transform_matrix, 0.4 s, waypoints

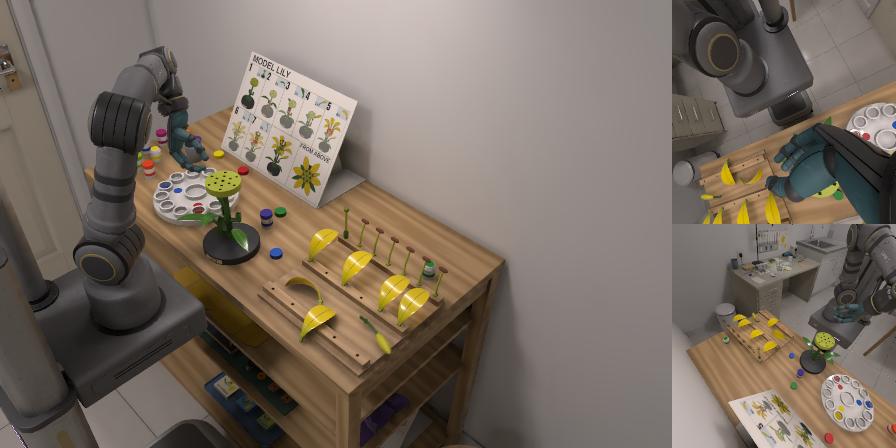R 314 65 294, 16 -90 -41, -34 34 -88, 17, tips 12 24 104, 18 55 105, 3 54 106. Base. Camera -243 -897 1022, 54 55 -64, 71 -70 0
matrix: -0.927 -0.339 0.161 0.314 -0.280 0.337 -0.899 0.065 0.250 -0.878 -0.407 0.294; gripper: 0.017; thumb: 0.012 0.024 0.104; index: 0.018 0.055 0.105; middle: 0.003 0.054 0.106
base: 0.000 0.000 0.000

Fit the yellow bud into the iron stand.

matrix: -0.927 -0.339 0.161 0.314 -0.280 0.338 -0.899 0.065 0.250 -0.878 -0.408 0.295
base: -0.001 -0.104 -0.002
